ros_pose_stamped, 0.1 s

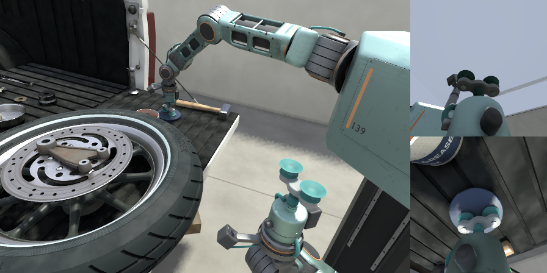R 319 -789 18, 1 0 -100, 43 -90 0, 40. L 415 62 365, 0 -1 100, 9 100 1, 40. Camera 666 258 592, -39 -75 -53, -91 41 9
right_pose: {position: {x: 0.3187, y: -0.7888, z: 0.0176}, orientation: {x: 0.976, y: 0.220, z: 0.002, w: 0.001}}
right_gripper: {position: 0.0400}
left_pose: {position: {x: 0.4146, y: 0.0620, z: 0.3648}, orientation: {x: 0.005, y: -0.001, z: -0.043, w: 0.999}}
left_gripper: {position: 0.0400}

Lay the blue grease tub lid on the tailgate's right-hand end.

right_pose: {position: {x: 0.3207, y: -0.7865, z: 0.0502}, orientation: {x: 0.975, y: 0.224, z: 0.002, w: 0.001}}
left_pose: {position: {x: 0.4144, y: 0.0625, z: 0.3649}, orientation: {x: 0.005, y: -0.001, z: -0.043, w: 0.999}}
